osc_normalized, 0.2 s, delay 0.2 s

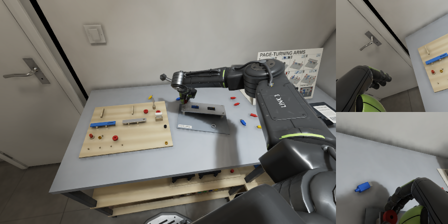R 604 -349 56, 1 0 -100, 53 -85 0, 15, tips 15 32 124, 23 62 125, 6 64 125, -10 43 56, -22 42 51. L 378 273 375, 0 0 -100, -100 0 0, 96, tips 15 12 123, 21 -106 124, 4 -106 125, -13 -107 122, -28 -104 102. Base. Head -23 46. Camera 98 -31 571, 64 -27 -72, -39 -92 0

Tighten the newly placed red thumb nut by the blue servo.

[0.002, 0.000, -0.001, -0.002, -0.006, -0.159, 0.99, 0.000, 0.000, 0.000, 0.000, 0.000, 0.000, 0.000, 0.000, 0.000, 0.000, 0.000, 0.000, 0.000, 0.000, 0.000, 0.000, 0.000, 0.000, 0.000, 0.000, 0.000, -1.00, 0.000, 0.000, 0.000, 0.000, 0.000, 0.000, 0.000, 0.000, 0.000, 0.000, 0.000, 0.000, 0.000, 0.000, 0.000, 0.000, 0.000, 0.000, 0.000, 0.000]
